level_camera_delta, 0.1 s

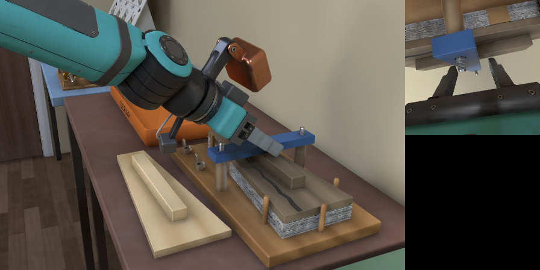R 96 295 657, 73 60 33, -42 0 91, 60. Camera 389, 0 40 92, 100 0 0

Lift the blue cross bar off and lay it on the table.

R501500501500500500460
